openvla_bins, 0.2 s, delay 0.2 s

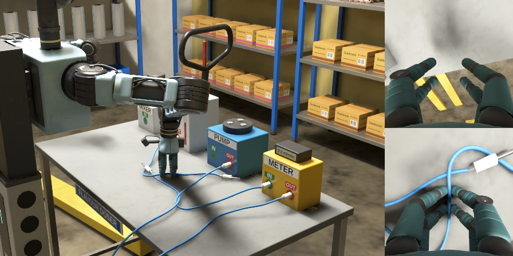R -86 151 1768, -5 94 33, -19 -34 92, 2, tips 19 -8 133, 19 11 133, -19 9 132, -19 -9 132. L -395 -104 2082, 0 94 34, -93 13 -34, 40, tips 19 28 131, 19 -28 131, -19 -28 131, -19 28 131. Base. Camera 1568, -1 -94 -34

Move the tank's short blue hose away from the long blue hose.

127 119 127 128 128 128 0 128 128 128 128 128 128 128 128 128 128 128 128 128 128 128 128 128 128 92 128 128 128 128 128 128 128 128 128 128 128 128 128 128 128
